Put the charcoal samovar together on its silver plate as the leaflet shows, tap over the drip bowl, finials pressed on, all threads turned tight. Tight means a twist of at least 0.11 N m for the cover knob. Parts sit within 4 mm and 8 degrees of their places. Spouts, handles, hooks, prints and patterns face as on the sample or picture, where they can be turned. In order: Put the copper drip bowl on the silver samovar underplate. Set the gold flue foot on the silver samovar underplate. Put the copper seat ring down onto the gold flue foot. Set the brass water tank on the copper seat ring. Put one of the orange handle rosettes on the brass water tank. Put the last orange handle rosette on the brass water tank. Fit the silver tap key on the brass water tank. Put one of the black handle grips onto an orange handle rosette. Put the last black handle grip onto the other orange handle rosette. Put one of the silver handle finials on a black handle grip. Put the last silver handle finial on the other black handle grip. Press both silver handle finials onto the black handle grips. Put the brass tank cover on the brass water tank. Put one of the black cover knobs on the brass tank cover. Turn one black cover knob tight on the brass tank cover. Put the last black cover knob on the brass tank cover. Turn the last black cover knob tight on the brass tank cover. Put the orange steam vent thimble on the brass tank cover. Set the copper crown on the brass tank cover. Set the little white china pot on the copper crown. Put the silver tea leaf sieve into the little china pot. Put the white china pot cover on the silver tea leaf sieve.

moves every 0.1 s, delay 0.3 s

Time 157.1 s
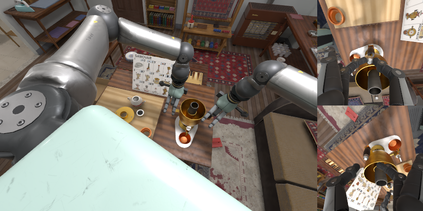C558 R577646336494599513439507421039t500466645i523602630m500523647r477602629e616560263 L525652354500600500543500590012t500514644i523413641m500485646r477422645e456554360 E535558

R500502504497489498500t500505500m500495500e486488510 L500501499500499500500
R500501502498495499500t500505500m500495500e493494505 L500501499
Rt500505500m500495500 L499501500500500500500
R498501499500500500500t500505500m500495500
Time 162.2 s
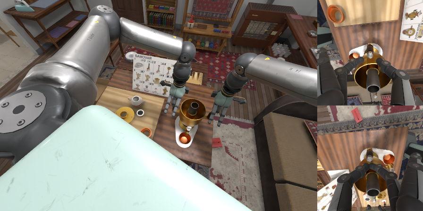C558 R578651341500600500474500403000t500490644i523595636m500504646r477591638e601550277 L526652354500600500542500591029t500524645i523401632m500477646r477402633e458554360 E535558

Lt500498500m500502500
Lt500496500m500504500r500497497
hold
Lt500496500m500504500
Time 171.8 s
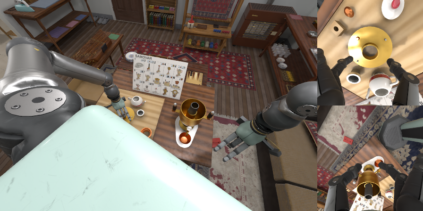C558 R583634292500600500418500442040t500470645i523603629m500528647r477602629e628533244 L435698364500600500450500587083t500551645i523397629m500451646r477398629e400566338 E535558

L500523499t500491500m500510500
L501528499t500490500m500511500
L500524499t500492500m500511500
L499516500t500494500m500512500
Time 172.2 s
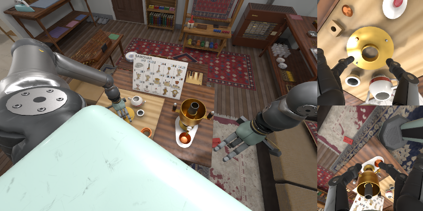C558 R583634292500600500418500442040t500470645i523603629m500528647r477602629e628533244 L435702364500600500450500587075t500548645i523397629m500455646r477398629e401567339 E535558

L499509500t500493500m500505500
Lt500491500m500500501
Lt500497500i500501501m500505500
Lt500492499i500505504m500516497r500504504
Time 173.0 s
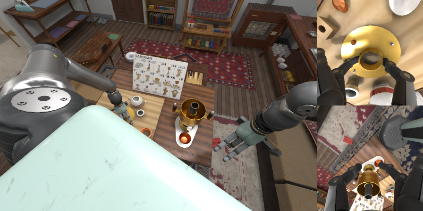C558 R583634292500600500418500442040t500470645i523603629m500528647r477602629e628533244 L435711363500600500450500587052t500537645i523400631m500468647r477399631e407573342 E535558

Li500507505r500507505
L498502501i500507504m500527492
hold
Li500505503r500504503
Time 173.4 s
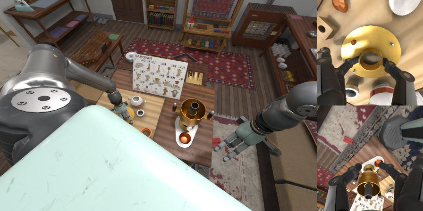C558 R583634292500600500418500442040t500470645i523603629m500528647r477602629e628533244 L435711363500600500450500587051t500537645i523406637m500468647r477406637e407573342 E535558

Li500507504r500505503
Li500507504r500503502
L499499501i500504502r500500499
L499493500i500503501r500501500
L501481500
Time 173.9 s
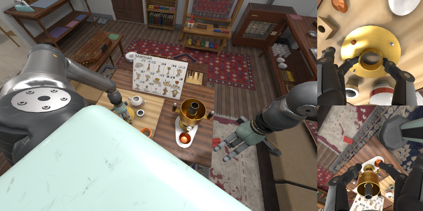C558 R583634292500600500418500442040t500470645i523603629m500528647r477602629e628533244 L435711363500600500450500587051t500537645i523415642m500468647r477413641e406573342 E535558

L502468500i500502501r500505502
L506454499
L512445497i500502501r500505502
L521442497r500504502
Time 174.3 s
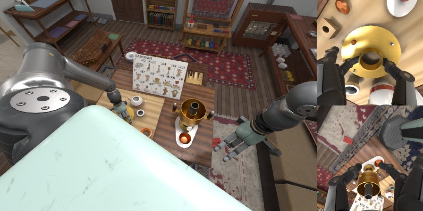C558 R583634292500600500418500442040t500470645i523603629m500528647r477602629e628533243 L435706363500600500450500587051t500537645i523421644m500468647r477415642e404571340 E535558

L530445496
L539450495
L545458493e512491513
L551465493
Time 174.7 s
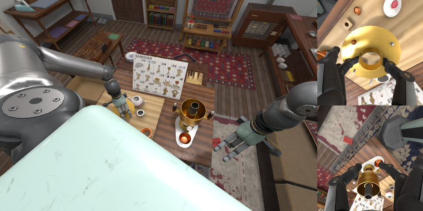C558 R583634292500600500418500442040t500470645i523603629m500528647r477602629e628533244 L441683362500600500450500587051t500537645i523422645m500468647r477421644e395561335 E535558

L556470493
L557476491
L559478492
L560479492
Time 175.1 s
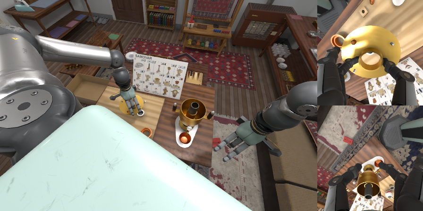C558 R583634292500600500418500442040t500470645i523603629m500528647r477602629e628533244 L461663360500600501450500587051t500537645i523423645m500468647r477422645e399557339 E535558

L559480491e556484526
Re500497498 L558480491e560472522
L558479492e561471515
L557479492500500500500e561470509
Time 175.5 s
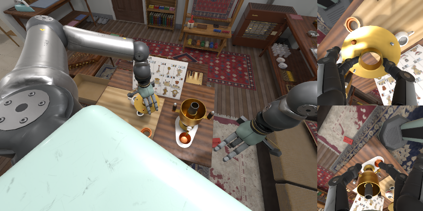C558 R583634292500600500418500442040t500470645i523603629m500528647r477602629e628533244 L487653356500600500450500587051t500537645i523423645m500468647r477423645e419556352 E535558

L559478492e561471504
L558478492e561470497
L558478491e558473493
L554482492e551484491
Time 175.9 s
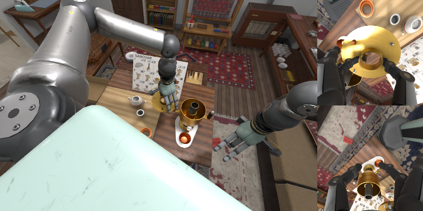C558 R583634292500600500418500442040t500470645i523603629m500528647r477602629e628533244 L514643352500600500450500587051t500537645i523423645m500468647r477423645e446545359 E535558

L547489493e544492490
L537501495e538498490
L525515497e527505493
L512521498
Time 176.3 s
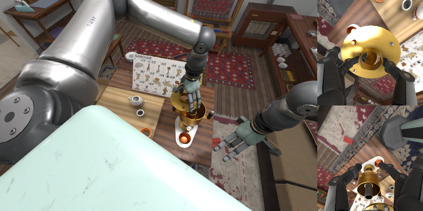C558 R582634292500600500418500442040t500470645i523603629m500528647r477602629e627533244 L539635349500600500450500587051t500537645i523423645m500468647r477423645e470537357 E535558

L504518499
L499512500
hold
hold
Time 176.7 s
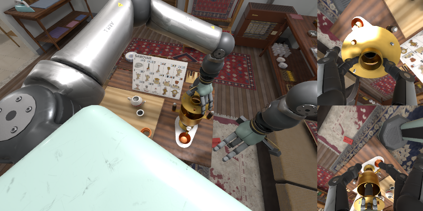C558 R582634292500600500418500442040t500470645i523603629m500528647r477602629e627533244 L552639347500600500450500587051t500537645i523423645m500468647r477423645e483540354 E535558

hold
hold
R499501500500501500500
hold
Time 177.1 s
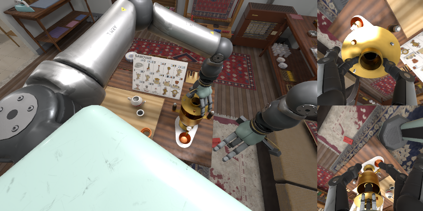C558 R582634292500600500418500442040t500470645i523603629m500528647r477602629e627533244 L552642347501600500450500587051t500537645i523423645m500468647r477423645e484542354 E535558

R498500500500500500500
hold
hold
hold
hold
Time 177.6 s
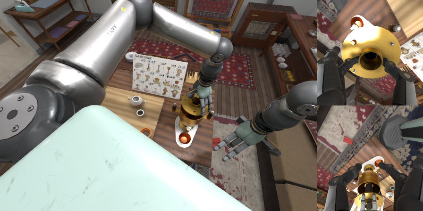C558 R582634292500600500418500443040t500470645i523603629m500528647r477602629e627533244 L552642347501600500450500587051t500537645i523423645m500468647r477423645e484542354 E535558

hold
hold
L499499498
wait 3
L498505500
L498511500500499500500
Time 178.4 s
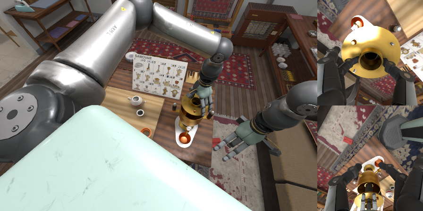C558 R582634292500600500418500443040t500470645i523603629m500528647r477602629e627533244 L552642346501600500450500587051t500537645i523423645m500468647r477423645e484542354 E535558

L498515500
L498516500500500500500
L498521500
L499526500
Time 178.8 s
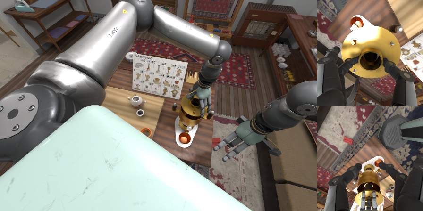C558 R582634292500600500418500443040t500470645i523603629m500528647r477602629e627533244 L552645346501600500449500586051t500537645i523423645m500468647r477423645e484543354 E535558

L499522499
L498513500
hold
L498501499
